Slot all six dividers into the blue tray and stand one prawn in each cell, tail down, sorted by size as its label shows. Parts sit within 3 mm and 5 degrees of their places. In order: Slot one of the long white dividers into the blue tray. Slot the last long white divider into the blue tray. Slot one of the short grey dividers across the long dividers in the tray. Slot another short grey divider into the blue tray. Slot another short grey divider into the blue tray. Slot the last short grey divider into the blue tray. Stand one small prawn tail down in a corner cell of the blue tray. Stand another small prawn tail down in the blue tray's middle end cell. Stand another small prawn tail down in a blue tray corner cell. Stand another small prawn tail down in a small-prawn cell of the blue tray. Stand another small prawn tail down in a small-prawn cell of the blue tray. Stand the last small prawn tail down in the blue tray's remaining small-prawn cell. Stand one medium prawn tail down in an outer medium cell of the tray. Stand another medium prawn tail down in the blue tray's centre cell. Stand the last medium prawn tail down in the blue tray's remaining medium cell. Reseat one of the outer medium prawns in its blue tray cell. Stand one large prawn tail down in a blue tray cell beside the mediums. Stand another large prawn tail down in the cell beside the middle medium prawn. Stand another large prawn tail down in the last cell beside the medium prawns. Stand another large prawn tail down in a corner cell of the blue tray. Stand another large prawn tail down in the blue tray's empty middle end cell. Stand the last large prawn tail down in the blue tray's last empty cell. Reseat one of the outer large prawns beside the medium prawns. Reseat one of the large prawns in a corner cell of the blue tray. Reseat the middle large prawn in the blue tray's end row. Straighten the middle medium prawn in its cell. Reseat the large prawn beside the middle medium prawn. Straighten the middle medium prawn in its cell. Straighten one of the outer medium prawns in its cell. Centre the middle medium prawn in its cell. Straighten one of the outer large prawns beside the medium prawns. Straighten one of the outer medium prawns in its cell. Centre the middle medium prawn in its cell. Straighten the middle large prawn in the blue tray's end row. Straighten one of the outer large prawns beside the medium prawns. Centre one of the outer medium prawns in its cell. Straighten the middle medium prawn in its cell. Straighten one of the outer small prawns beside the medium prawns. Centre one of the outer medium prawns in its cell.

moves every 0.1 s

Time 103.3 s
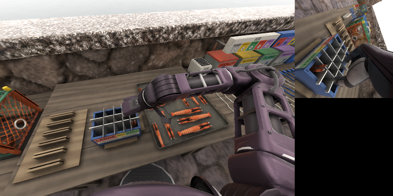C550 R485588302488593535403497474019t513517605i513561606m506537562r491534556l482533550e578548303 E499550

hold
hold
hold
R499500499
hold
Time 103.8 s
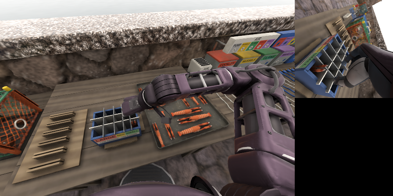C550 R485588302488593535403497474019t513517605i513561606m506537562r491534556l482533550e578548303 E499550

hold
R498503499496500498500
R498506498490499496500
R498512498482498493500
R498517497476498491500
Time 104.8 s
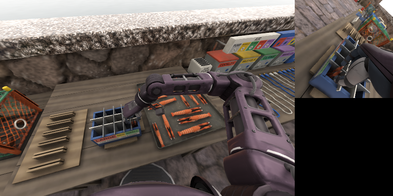C550 R485601300500600499404499472014t513520605i513558606m506537562r491534556l482533550e572555306 E499550

Rt500506500i500493500
Rt500505500i500493500
R499500499t500501499i500496499
Rt500503499i500496499m500500499r500500499l500500499
Rm500500498r500500498
Rl500500498
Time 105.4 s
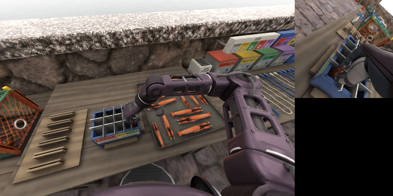C550 R485601300500600499404499472010t512522605i513553606m506537561r491534554l482533549e572556306 E499550

Rm500500498r500500498
hold
hold
R500494500
R501486500e501488500
R501472500
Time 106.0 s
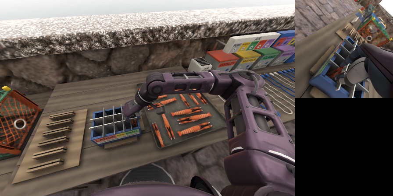C550 R485597300500600500404500472010t512522605i513553606m506537559r492534553l482533548e573553306 E499550

R500460499
R499452499
R499452499
R499460499
R499471499
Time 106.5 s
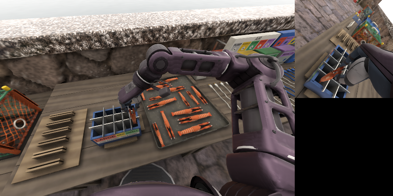C550 R485576300500600500404500472010t512522605i513553606m506537559r492534553l482533548e573542306 E499550

R499484499
hold
hold
hold
R499510499e501502500
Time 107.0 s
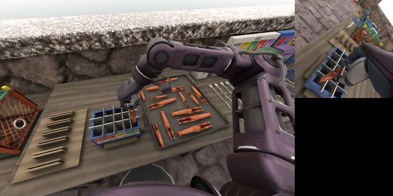C550 R485573300500600500404500472010t512522605i513553606m506537559r492534553l482533548e572540305 E499550

R499520499e502509501
R499534499501500501500e502518501
R498543499e504524501
R499548499500500502500e503528500
R499545499e504525500
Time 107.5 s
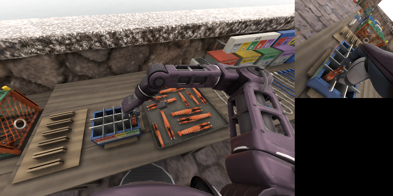C550 R485593300498600500404498472010t512522605i513553606m506537559r492534553l482533548e574549306 E499550

R499534499
R499521499501500500500
R499509499
R499503499
hold
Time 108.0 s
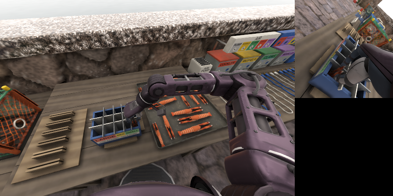C550 R485600300497600500404498472010t512522605i513553606m506537559r492534553l482533548e574554306 E499550

hold
Rt500502499i500498499
Rt500499500i500499500
Rt500498500i500502500
Rt500496500i500505500
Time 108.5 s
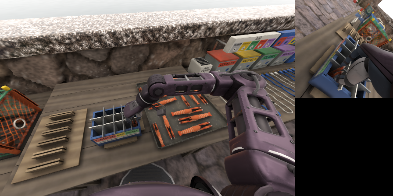C550 R485600300497600500404498472012t512521605i513554606m506537559r492534553l482533548e574554306 E499550

Rt500493500i500509500m500500501r500500501l500500501
Rt500497500i500507500m500500502r500500502
Ri500503500l500500501
Rt500501500m500500502l500500501
R499496499r500500501
